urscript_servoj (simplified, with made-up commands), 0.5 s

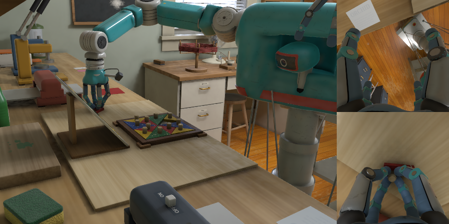R joints 30 98 -48 93 99 -70 32, 362 -592 31, 0 1 -100, 89 -45 0, 12, tips 0 -14 124, 12 0 123, 0 12 124, -12 0 124. L joints 108 50 -67 96 -65 103 -17, 412 126 316, 0 0 -100, 0 -100 0, 126, tips 0 73 123, 73 0 123, 0 -73 123, -73 0 123. Torso joints 463. Base. Camera 1102 227 368, -78 -54 -31, -58 81 3
right: servoj([0.5314, 1.7044, -0.8448, 1.6236, 1.7224, -1.2153, 0.5573])
right: rq_move(230)
right: set_thumb([0.000, -0.014, 0.124])
right: set_index([0.012, 0.000, 0.123])
right: set_middle([0.000, 0.012, 0.124])
right: set_ring([-0.012, 0.000, 0.124])
left: servoj([1.8809, 0.8685, -1.1745, 1.6683, -1.1327, 1.7930, -0.2900])
left: rq_move(0)
left: set_thumb([0.000, 0.073, 0.123])
left: set_index([0.073, 0.000, 0.123])
left: set_middle([0.000, -0.073, 0.123])
left: set_ring([-0.073, 0.000, 0.123])
set_torso([0.463])
set_base([0.000, 0.000, 0.0000])

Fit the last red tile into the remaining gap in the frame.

right: servoj([0.5610, 1.7660, -0.8074, 1.6949, 1.7606, -1.2744, 0.5193])
right: rq_move(255)
right: set_thumb([0.000, -0.004, 0.119])
right: set_index([-0.001, 0.000, 0.116])
right: set_middle([0.000, -0.001, 0.116])
right: set_ring([0.002, 0.000, 0.115])
set_base([0.000, 0.000, -0.0001])
